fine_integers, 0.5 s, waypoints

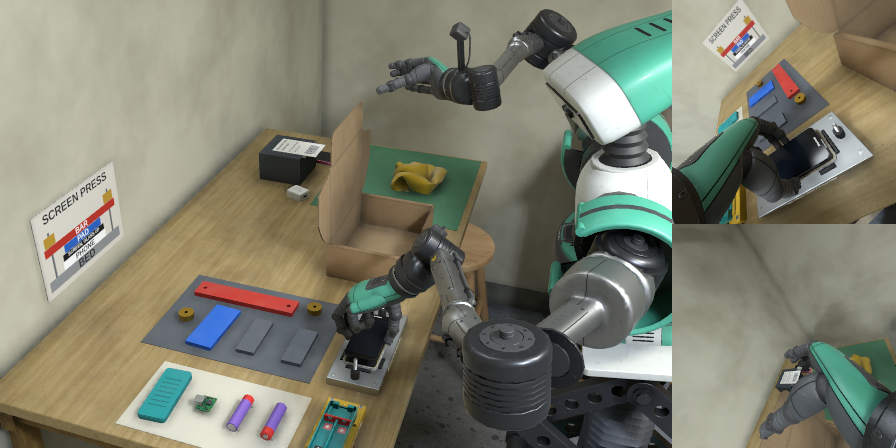R 504 -208 360, 95 3 -30, 4 -100 4, 96, tips 15 -12 123, 21 106 124, 4 106 125, -13 107 122, -28 104 102. L 423 174 42, 0 1 -100, -100 0 0, 52, tips 15 -13 124, 23 -80 126, 6 -81 125, -10 -42 58, -21 -41 53. Base. Camera 195 1113 826, 26 -82 -51, -95 -31 2
50440,-20822,35960,25224,891,18588,9600,1495,-1203,12306,2111,10564,12424,395,10632,12533,-1254,10667,12163,-2811,10436,10223,42282,17442,4233,-22167,22212,147,5204,1545,-1350,12418,2341,-8048,12569,611,-8060,12522,-1030,-4185,5805,-2142,-4102,5272,0,0,0

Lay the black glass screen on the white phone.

50421,-20814,35971,25222,892,18591,9600,1492,-1200,12307,2112,10562,12425,393,10631,12533,-1256,10666,12164,-2812,10435,10223,42650,17140,3523,-22345,22205,393,3756,1564,-2114,12340,2353,-7709,12544,588,-7757,12451,-1041,-4187,5760,-2087,-4146,5237,-15,4,-1
